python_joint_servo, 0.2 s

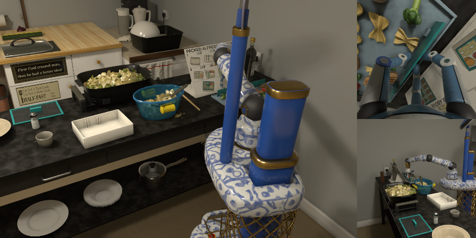R joints -15 65 -56 61 50 77 -53, 651 -100 874, -1 0 -100, 94 33 -1, 26, tips 0 -21 146, 19 11 147, -18 10 147. Torso joints 494. Base. Camera -1072 564 1690, 85 -18 -50, -19 -98 2
arm.servo_j([-0.261, 1.134, -0.981, 1.060, 0.879, 1.345, -0.920])
arm.gripper.move(0.026)
arm.move_thumb(0.000, -0.021, 0.146)
arm.move_index(0.019, 0.011, 0.147)
arm.move_middle(-0.018, 0.010, 0.147)
torso.move(0.494)
base.move(0.000, 0.000, 0.000)

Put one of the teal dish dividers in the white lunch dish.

arm.gripper.move(0.016)
arm.move_thumb(0.000, -0.016, 0.146)
arm.move_index(0.014, 0.008, 0.147)
arm.move_middle(-0.013, 0.007, 0.147)
